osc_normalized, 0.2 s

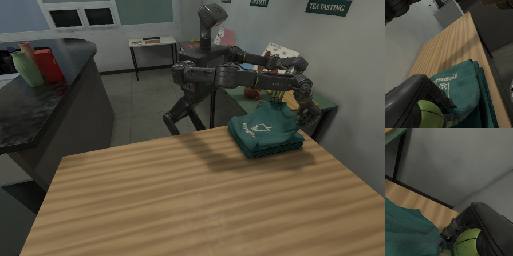R 621 16 979, -7 -7 -100, 70 71 -10, 0, tips 16 37 126, 23 51 126, 2 52 128, -12 47 122, -28 49 109. L 430 134 982, -3 -16 -99, 21 96 -16, 0, tips 14 -37 126, 20 -54 127, 3 -51 127, -13 -47 122, -28 -49 109. Base. Camera 718 -814 1488, -55 55 -63, 72 70 -3

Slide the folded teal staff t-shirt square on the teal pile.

[0.042, 0.078, -0.109, -0.030, 0.028, -0.026, 1.00, 0.000, 0.000, 0.000, 0.000, 0.000, 0.000, 0.000, 0.000, 0.000, 0.000, 0.000, 0.000, 0.000, 0.000, 0.000, 0.041, 0.074, -0.106, -0.055, 0.015, 0.047, 1.00, 0.000, 0.000, 0.000, 0.000, 0.000, 0.000, 0.000, 0.000, 0.000, 0.000, 0.000, 0.000, 0.000, 0.000, 0.000, 0.000, 0.000, 0.000]
